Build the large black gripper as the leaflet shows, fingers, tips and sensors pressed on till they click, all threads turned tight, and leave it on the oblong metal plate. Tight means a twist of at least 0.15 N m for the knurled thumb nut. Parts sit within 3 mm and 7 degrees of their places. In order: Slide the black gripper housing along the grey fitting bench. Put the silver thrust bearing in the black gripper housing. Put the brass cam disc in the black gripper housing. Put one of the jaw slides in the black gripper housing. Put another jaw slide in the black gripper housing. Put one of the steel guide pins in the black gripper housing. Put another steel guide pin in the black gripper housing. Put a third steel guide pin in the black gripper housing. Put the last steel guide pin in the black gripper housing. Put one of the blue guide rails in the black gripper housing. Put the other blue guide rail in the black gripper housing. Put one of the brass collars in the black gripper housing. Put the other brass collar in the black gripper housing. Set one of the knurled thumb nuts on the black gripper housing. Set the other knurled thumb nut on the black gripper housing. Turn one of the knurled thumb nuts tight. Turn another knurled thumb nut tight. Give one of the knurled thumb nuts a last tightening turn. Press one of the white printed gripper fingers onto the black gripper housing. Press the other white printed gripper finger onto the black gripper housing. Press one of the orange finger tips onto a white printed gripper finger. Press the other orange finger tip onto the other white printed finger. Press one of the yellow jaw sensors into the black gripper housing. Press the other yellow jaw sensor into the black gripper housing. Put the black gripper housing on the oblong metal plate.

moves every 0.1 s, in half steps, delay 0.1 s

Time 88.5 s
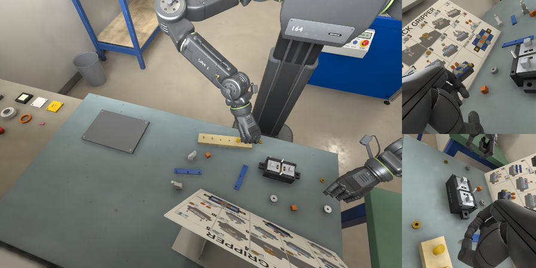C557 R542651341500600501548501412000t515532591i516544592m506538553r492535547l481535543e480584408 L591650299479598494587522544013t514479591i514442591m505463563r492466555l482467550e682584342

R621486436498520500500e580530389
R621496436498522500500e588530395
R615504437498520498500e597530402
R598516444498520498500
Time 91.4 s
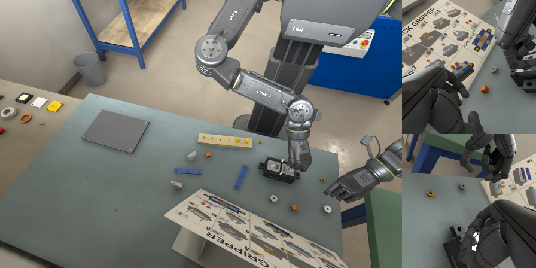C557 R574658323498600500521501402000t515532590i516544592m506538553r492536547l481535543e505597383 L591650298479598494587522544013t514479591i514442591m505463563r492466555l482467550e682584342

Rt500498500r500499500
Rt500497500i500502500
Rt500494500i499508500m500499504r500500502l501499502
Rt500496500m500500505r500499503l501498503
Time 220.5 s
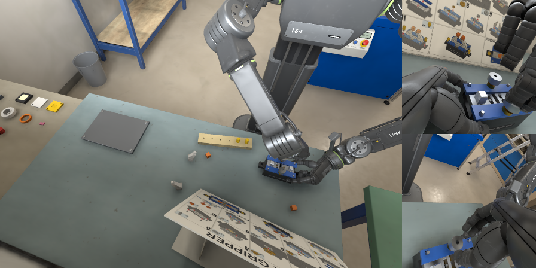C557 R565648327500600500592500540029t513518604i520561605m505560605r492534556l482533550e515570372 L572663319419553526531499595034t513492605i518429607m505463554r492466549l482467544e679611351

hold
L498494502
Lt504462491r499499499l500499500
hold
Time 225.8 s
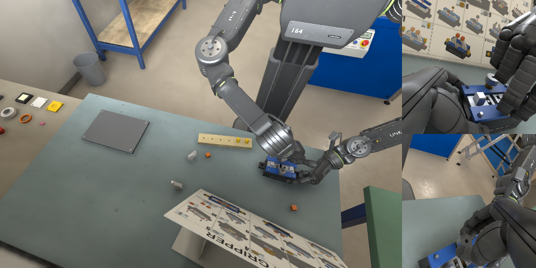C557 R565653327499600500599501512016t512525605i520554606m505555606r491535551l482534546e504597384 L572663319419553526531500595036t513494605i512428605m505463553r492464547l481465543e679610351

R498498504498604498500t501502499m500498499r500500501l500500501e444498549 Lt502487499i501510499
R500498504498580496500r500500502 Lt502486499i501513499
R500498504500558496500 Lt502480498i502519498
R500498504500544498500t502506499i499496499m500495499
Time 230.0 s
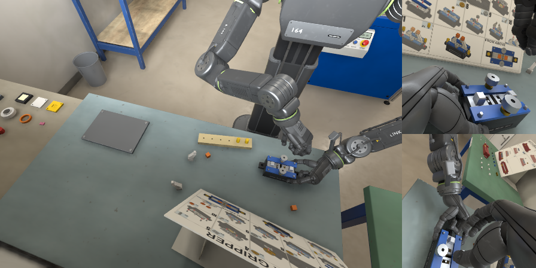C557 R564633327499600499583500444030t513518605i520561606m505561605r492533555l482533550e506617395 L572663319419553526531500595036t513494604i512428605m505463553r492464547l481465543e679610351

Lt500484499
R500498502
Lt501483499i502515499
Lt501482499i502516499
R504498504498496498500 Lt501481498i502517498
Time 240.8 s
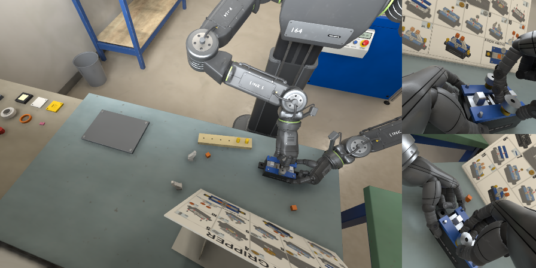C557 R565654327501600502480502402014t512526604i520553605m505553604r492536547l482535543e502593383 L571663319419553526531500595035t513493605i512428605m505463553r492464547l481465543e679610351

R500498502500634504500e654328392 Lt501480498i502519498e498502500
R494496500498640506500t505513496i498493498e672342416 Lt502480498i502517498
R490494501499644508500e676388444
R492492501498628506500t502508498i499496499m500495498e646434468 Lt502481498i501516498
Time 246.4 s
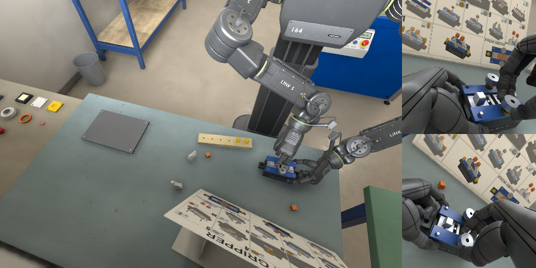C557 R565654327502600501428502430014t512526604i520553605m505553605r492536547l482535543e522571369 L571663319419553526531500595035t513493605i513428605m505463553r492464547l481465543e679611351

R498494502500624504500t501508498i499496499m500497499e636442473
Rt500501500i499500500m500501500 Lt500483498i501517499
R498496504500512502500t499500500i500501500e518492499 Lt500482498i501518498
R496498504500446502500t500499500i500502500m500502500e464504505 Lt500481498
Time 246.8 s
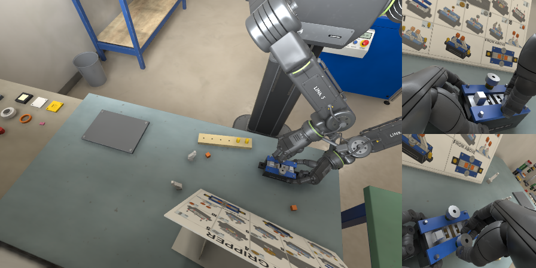C557 R565653327500600500404501474017t512524605i520553605m505554605r492536547l482535543e538563366 L572663319419553527531500595035t513493605i513428606m505463553r492464547l481465543e679611351

R498500504500400502500t500499499i500502500m500502500e429498514 Lt500480498i501519498
R498500504500374500500t500499499i500503500m500503500e411494521 Lt500481498
R500500506502364500500t500498499i500503500e386508533
R500498506500362500500e373526544
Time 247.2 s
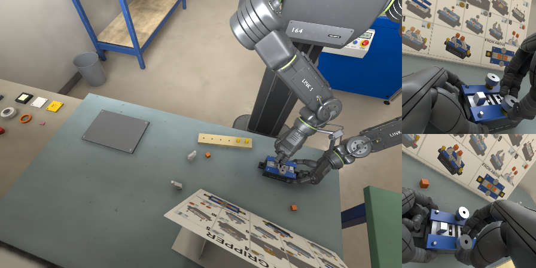C557 R565654327500600501439500421023t512521604i520556605m505557605r492536547l482535543e525563369 L572663319419553526531500595035t512493605i513428605m505463553r492464547l481465543e679611351

R500498506500362500500m500501500e376528552
R500498504498362498500t500499500i500502500m500501500r500498502l500500502e390520555
R498498504500362498500m500501500r500499503l500499503e412512551 Li502518498
R498500504500362498500t500499501m501503501l500499502e437498541
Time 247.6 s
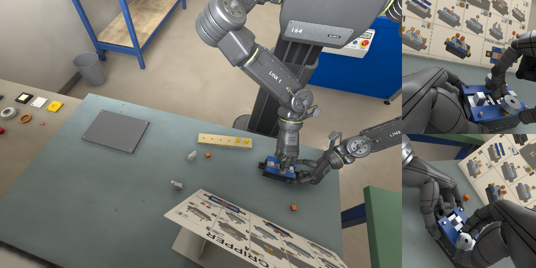C557 R565654327499600501514502401025t512520604i520559605m505558604r492535549l482534545e506566377 L572663319419553526531500595035t512493605i513428605m505463553r492464547l481465543e679610351

R498498504500378498500r500500502l501498503e475476520
R500494500496410496500e500470504
R502492498496442496500r500500502l501499502
R502496502498460496500e543452481
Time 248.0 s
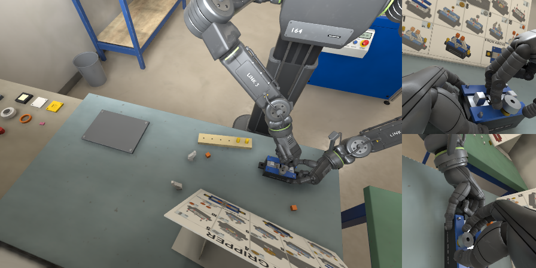C557 R565654327499600500567501426027t512519605i520559605m506559605r492535551l482532547e504562379 L572663319420553526531500595035t512493605i513428605m505463553r492464547l481465543e679610351

R502498502500468498500r500500502l500500502e560442475
R506500496496474500500e509504493 Lt501482498i501517498
R500498496498474500500r500500502e452570522
R496498504500472500500e429598536
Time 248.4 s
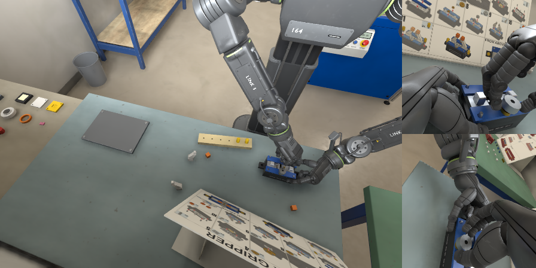C557 R566654326499600499578500438028t512519605i520559605m506560605r492535553l482532549e506561378 L572663319419553526531500595035t513493605i513428605m505463553r492464547l481465543e679611351

R493496509502468500500l500501501
R494498506500458500500r500499501e460590529 Lt500484498i501515499
R498500504500430500500
R498500504500400500500 Lt501485498i502514499
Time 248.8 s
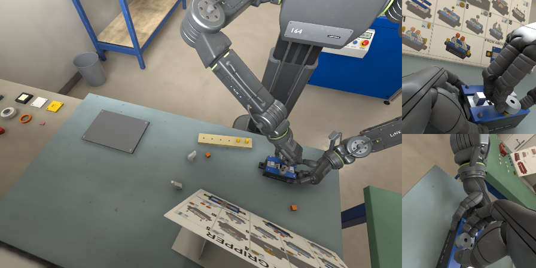C557 R565654327498600500591502459027t512519605i520559605m506560605r492534555l482533550e498576383 L572663319419553526531500595035t512493604i512428605m505463553r492464547l481465543e679611351

R498498504502378498500r500500501 Lt501485499
R502498504502374496500t500504500i500498500m500496500e571554460
R504496504502398496500t500506500i500496500m500495500 Lt501486499i501513499
R504496504500432496500m500495500 Li501512499
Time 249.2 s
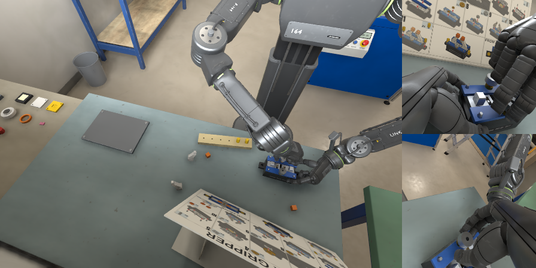C557 R565654327500600500597500525022t512522605i520557605m506557605r492534556l482533550e506587379 L572663319420553526531500595036t512494604i513428605m505463553r492464547l481465543e679610351

R502498504500464500500t500504500i500496500m500496500
Rt501508498m500497499r500500499
Rt502519493i499493498m499492496r500500497l500500498 Lt500487499
Rt502521492i499493497m499491496l501500498
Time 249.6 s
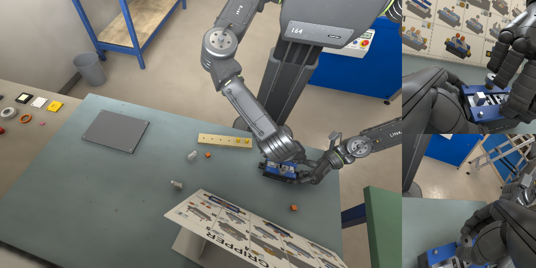C557 R565653327500600500592500540015t513526604i520554605m505554605r492534555l482533550e510588377 L572663319420553526531500595036t512494604i513428605m505463553r492464547l481465543e679610351

R500498502498500500500t502518494i499493498 Li501511500
Rt501518494i499492498m500491497r500500498l501500498 Lt501488500i501510500
R500498502498530500500t502520493i499491498m500490496r500500498
R500498502500574500500t501514496i499495499m500493498r500500498l500500498e448486530 Lt501486499i501512499
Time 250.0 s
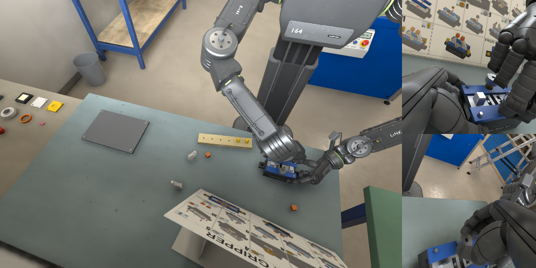C557 R565654327500600500593500537014t513526604i520553605m505553605r492534552l483533547e509588377 L572663319420553527531500595036t512494604i513428605m505463553r492464547l481465543e679610351

R498500502500612500500t500511497i499496499m500495498r500500498l500500498 Lt501481498i501518498
R498500502498630500500t500509498i499497499r500500498 Lt502477497i502522497
R500498502498622498500t499508498i499497499m500496499r500500498l500500498e461418519
R500498502498600496500t499507498i499497499r500501498 Lt501480498i502520498
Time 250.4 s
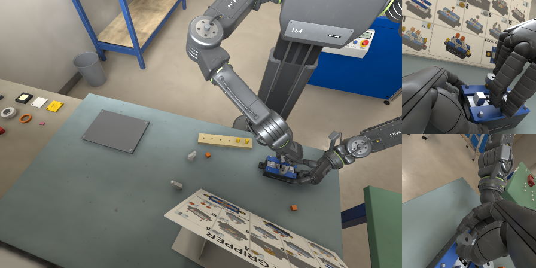C557 R565654327497600500595502470015t513526605i520554605m505554605r492534550l482533545e498580383 L572663319420553526531500595035t512493604i513428605m505463553r492464547l481465543e679610351

R500498502498580496500l500501499 Lt501482498i501518498
R500498506500568496500t499506498i500498499m500497499e521432484 Lt501483498i501517498
R503498508502566498500r499501500e491500507 Lt501484499i501516499
R503500508502588498500t500507498e468580529 Lt501485499i502515499
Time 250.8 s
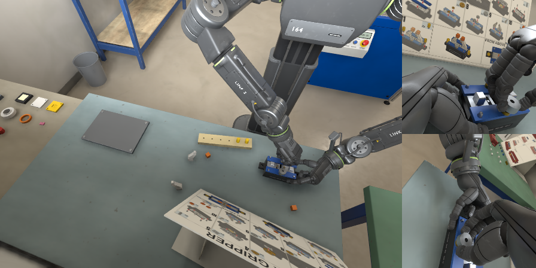C557 R565654327499600501574501432016t511526604i520554605m505554606r492535548l482534544e500568382 L572663319419553526531500595035t513493604i512428605m505463553r492464547l481465543e679611351

R498498502498616500500t502510497i499496499m500494497e479592520
R496496498494636500500t504514496i499495499m500491496r500501499l500501499 Lt501484498
R498496496494644500500t504515495i498493498m500489496e544558472 Lt501480498i501517499
R500496498496646500500t503518494i498491498m499488496e574522448 Li501518498
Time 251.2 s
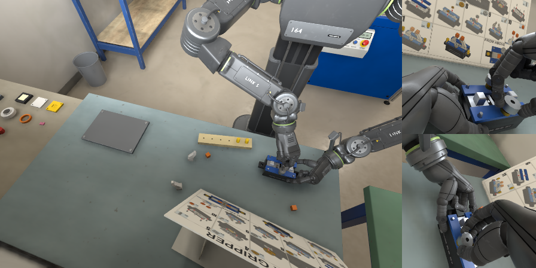C557 R565654328500600502512502401014t512527604i520554605m506554605r491536548l482535543e499582383 L572663319420553526531500595035t512493604i513428606m505463553r492464547l481465543e679610351

R502498498496646500500m499490496e605474428
R502498500498644502500t502518494i499492498e640420415 Lt501480498i501520498
R498498502498644504500t502515495i499494498m500493497r500500499e664392423
R496496502500644506500t503513496i499496498m500494497e670396442
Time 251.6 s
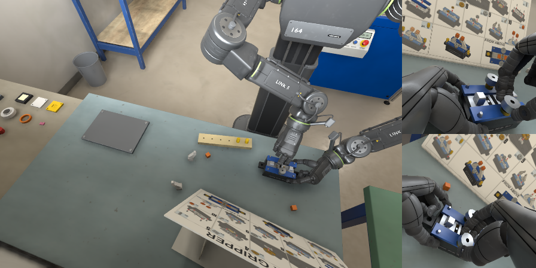C557 R565654327502600501434502425014t511526604i520553605m505554605r491536547l482535543e519573370 L571663319419553526531500595035t512493604i512428606m505463553r492464547l481465543e679610351

R496494502500638506500t502509498i499497499m500495499e658428463 Lt502481498i502518498
R498494500500596504500t500503499i500499500m500499500r500500501
R498494502500540504500t499500500i500500501m500501501
R496498502500470502500t499500500i500501500m500502500e480500504
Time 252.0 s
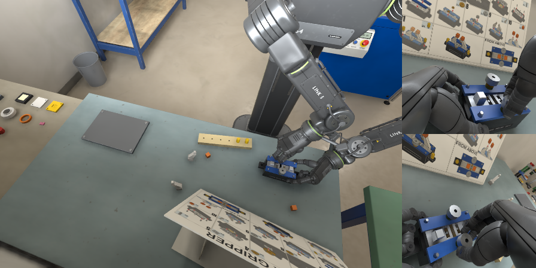C557 R565654327501600500403501474017t511524605i520554605m505554605r492536548l482535543e538564366 L572663319419553527531500595035t513493605i513428606m505463553r492464547l481465543e679611351

R496498504500416502500t500499500i500502500m500502500e443496511
R498498504500382500500i500503500m500503500
R500498504500368500500t500497499i500504500m500504500r500500501l500500501e402502526
R500500506502364500500t500497499i500504500r500500503l500500502e373528540
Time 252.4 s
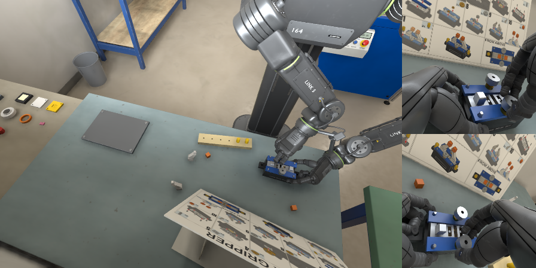C557 R565654327500600500432500426023t512521605i520556605m505557605r492536548l482535543e527562368 L572663319419553526531500595035t513493605i513428606m505463553r492464547l481465543e679611351

R500500506500362500500t501497499r500498505l500499503e371532548
R498498504498362498500t501499500r500499503l501498505e382526555
R498498504498362498500e404512554 Lt500482498i501517498
R498498504500362498500r500500502e427500546
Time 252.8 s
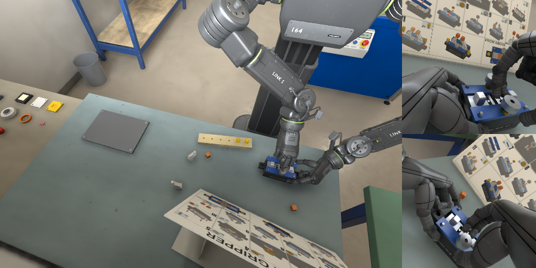C557 R565654327499600501506501400027t512519604i520559605m505557605r492535552l482533548e507566376 L572663319419553526531500595035t513493605i513428605m505463553r492464547l481465543e679611351

R498498504500366498500m501503500e462484527
R498496502498396498500m500501500l500500501e489472511 Lt501483498
R500494500496430496500r500500502 Li501516499
R502494500498456496500e533456485 Lt501484498
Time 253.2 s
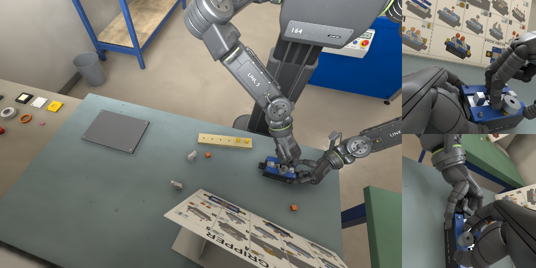C557 R565654327499600501565501424028t512519604i520559605m505560605r492534554l482533549e503563379 L572663319419553526531500595035t512493604i512428605m505463553r492464547l481465543e679610351

R504498504500466498500 Li501515499
R508500495496472498500r500499501e535476483
R504498496496474500500e465554515
R496498502500472500500e430596534 Lt501485499
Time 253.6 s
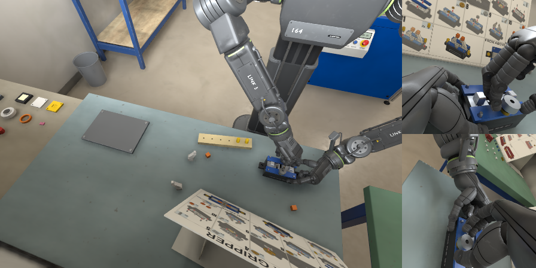C557 R566654326499600499577500437028t512519604i520559605m505560605r492534556l482533550e507560378 L572663319419553526531500595035t512493604i512428605m505463553r492464547l481465543e679611351

R491498509502468500500
R493498509502466500500e460584527
R498498506500442500500e476594522
R498498504500412500500
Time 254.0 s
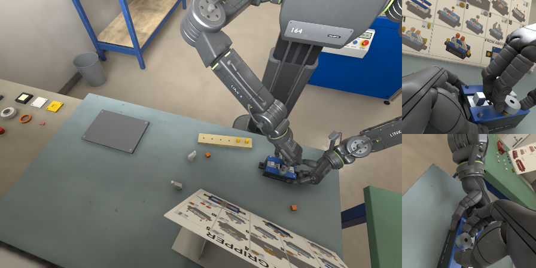C557 R565654327498600500589501455028t513519604i520559605m505560605r492533556l482533550e498575383 L572663319419553526531500595035t512493604i512428605m505463553r492464547l481465543e679610351

R498498504500384498500 Lt501483499i502516499
R500498504500370496500t500501500i500499500m500499500
R502498504500386496500t500505500i500496500m500495500e573536456
R504498504502418496500 Lt501481498i502518498
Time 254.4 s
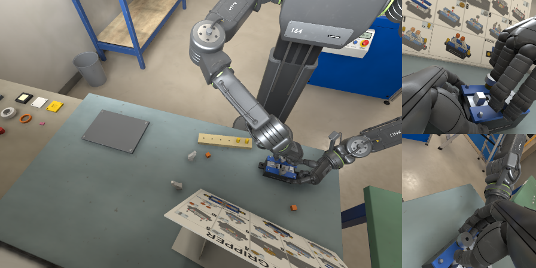C557 R564654327500600499598501520025t513520604i520558605m505558605r492533556l482533550e505588379 L572663319420553526531500595035t512493605i513428605m505463553r492464547l481465543e679610351

R502498504500452498500t500504500i500495500m500495500 Lt501478497i502521498
R500498502t500501500i500499500m500499500 Li502522497
Rt501512497i500495499m500495498r500501498 Li501521498
R498498502500498502500t503526490i499489496m500489495r500500497l500500498 Lt501480498i501520498
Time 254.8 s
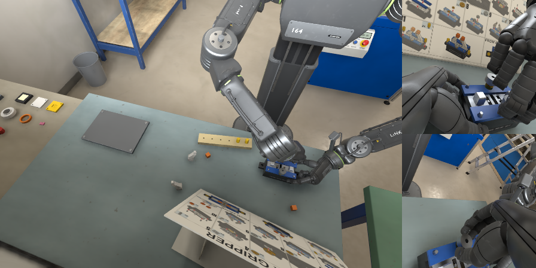C557 R565654327501600500592499540017t513524604i520554605m505554605r492534556l482533550e510588377 L572663319419553526531500595035t512493605i513428605m505463553r492464547l481465543e679610351

Lt501481498i501519498
Ri498489496m499488495r500500498l501500498
R500498504500514500500t502520493i498490497m499489496r500500498l501501498
R500498504498556502500t501518493i498491497m500490496r500500498
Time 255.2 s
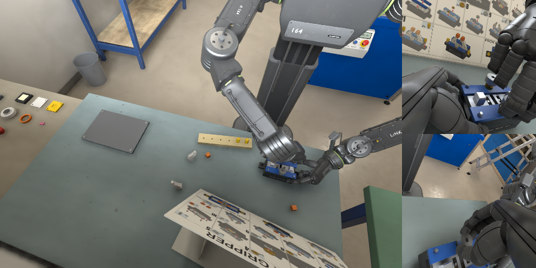C557 R565654327500600500592500539014t513526604i520552605m504553605r492534552l482533547e510588377 L572663319419553526531500595035t512493605i512428605m505463553r492464547l481465543e679610351

R500498502498598502500t501517494i499492498m500492497r500500498l500500498e433482541
R498498502498626500500t501515495i499494498m500493497r500500498l500500498e427458544
R498498502498630498500t501514495r500500498
R500498502498610496500t500512496i499494498m500494498r500500498l500500498e478408506
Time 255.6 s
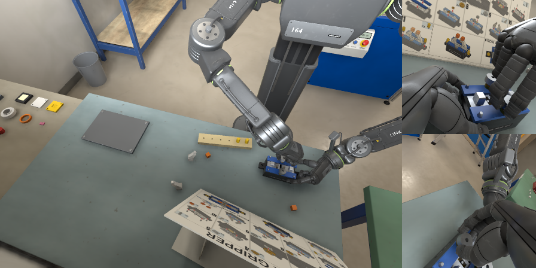C557 R565654327497600500597503477014t513526604i520553605m505553605r492534550l482534545e499582383 L572663319419553526531500595035t512493605i512428605m505463553r492464547l481465543e679610351

R500498502498588496500t500511497r500501498
R500498504500572496500t500512496l500501499e519416484
R500498506500566496500t500514496l500501499e500476500
R502500506502582498500
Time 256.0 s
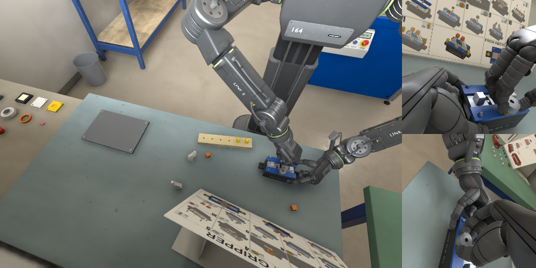C557 R565654327499600500576501435014t513526604i520553605m505553605r492534548l482535543e500568382 L572663319419553526531500595035t512493605i512428605m505463553r492464547l481465543e679611351

R500500504500608500500m500493497r499501499
R498498500496632500500
R498496498494642500500t504512496m500490496e533578483
R498496498494646500500e565540457
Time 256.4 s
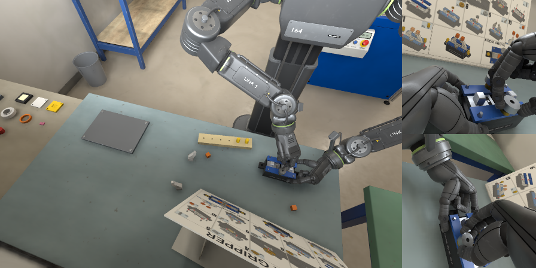C557 R565654327499600502518502402014t512527604i521553605m505554605r491535547l482535543e498582383 L572663319419553526531500595035t512493605i512428605m505463553r492464547l481465543e679610351

R500498500496646500500e593492434
R502498502498644502500i498493498m500493497r500501499e628434418
R500498502498644504500e660392417 Le498498498
R498496502498644506500t502514495e671388434
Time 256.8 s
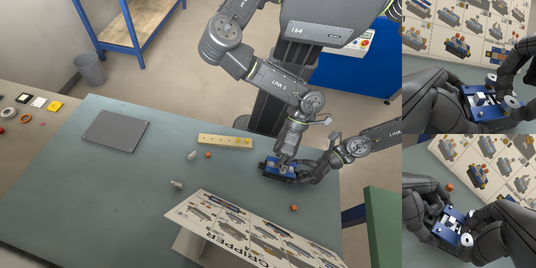C557 R565654327502600501439502421014t512526604i520553605m505553605r491536547l482535543e517575371 L571663319419553526531500595035t512493605i512428605m505463553r492464547l481465543e679610351

R496494502500644506500t502513496e667414457
R498494502500610504500t501506498i500497499m500497499e623454476
R498496502500560502500t499500500i500501500m500501500
R498498502500490502500t499500500m500502500e500500500
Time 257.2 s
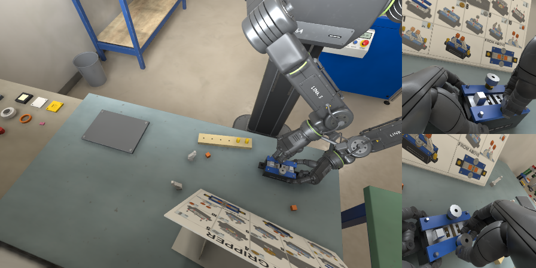C557 R565654327501600500403501474016t512524604i520553605m505553605r491536547l482535543e538564366 L572663319419553526531500595035t513493605i512428606m505463553r492464547l481465543e679610351

R496498502500428502500t500499500i500502500m500502500e452502508
R498498504500388500500t500499500i500503500m500503500e423494516
R498498504500370500500t500498499i500504500m500504500e408494523
R500500506500364500500e382520535
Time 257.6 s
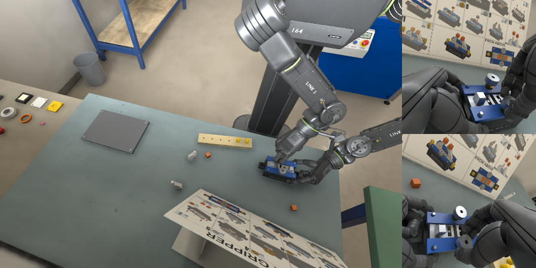C557 R565654327500600501428500430022t513521604i520556605m505557605r491536547l482535543e528563368 L572663319419553526531500595035t512493605i512428605m505463553r492464547l481465543e679610351

R500498506500362500500e373530546
R500498504500362498500e380528554
R498498504500362498500t500499500i500501500r500499504l500499503e398516554
R498498504498362498500t500499501e418506551
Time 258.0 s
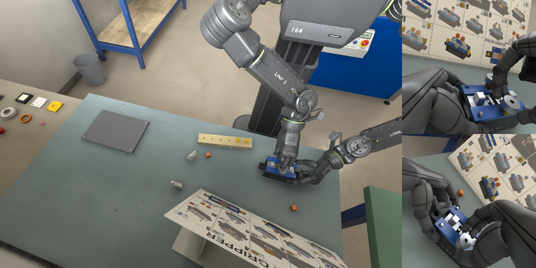C557 R565654327499600502500502400024t513521603i520558605m505557604r491536547l482535543e508566376 L572663319419553526531500595035t512493605i512428605m505463553r492464547l481465543e679610351

R498500504500362498500m500503501e451486534
R498498504498386498500r500499502l501499502e485474513
R500494500496422496500r500498503l501499502e510466497
R502494500496450496500l501499502e527460488
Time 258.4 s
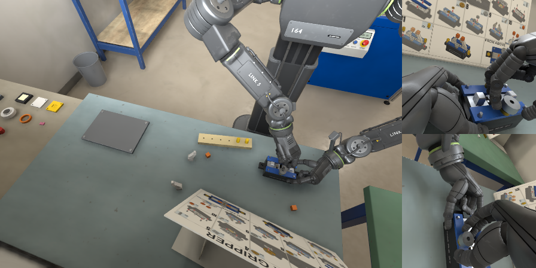C557 R565654327498600501563502422026t513520604i520558605m505559605r491534552l482533547e503563379 L572663319419553526531500595035t512493605i512428605m505463553r492464547l481465543e679610351

R502498502500464496500t500499500i500501500r500499502l500499502e550446478
R506498498498470498500r500500502e550456478 Lt500481497i502519498
R510500495496474500500l500500501e488530503
R498496498498472500500l500500501e429604536
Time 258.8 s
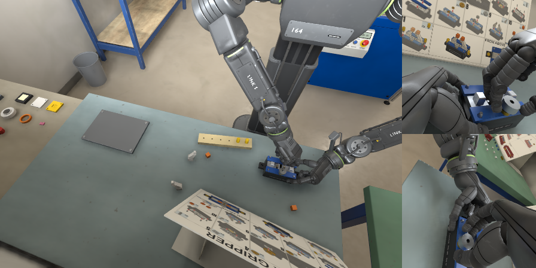C557 R566654326500600499577500436028t513519604i520559605m505559605r492533554l482532549e508559377 L572663319419553526531500595035t512493604i512428605m505463553r492464547l481465543e679610351

R491498507502470500500r500501501 Lt500482498i502518498
R487496509502468500500t500502500e451592534 Lt500484499i502516499
R494498506500452500500e474586524 Lt500486499i502514499
R500500504500424500500l501501501 Lt500487499i501512499
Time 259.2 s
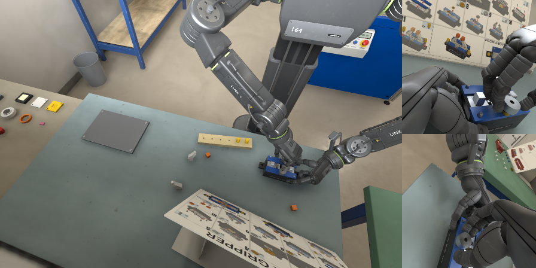C557 R565654327499600500588501452027t513519605i520559605m505559605r492534555l482532549e498575383 L572663318420553526531500595035t512493604i513428606m505463553r492464547l481465543e679610351

R500500504500396500500 Lt500486499i501513499
R500498504500376498500 Lt500485499i501514499
R502496504500378496500t500504500i500497500m501496500e573548458 Lt500486499
R502496504502406496500t500505500
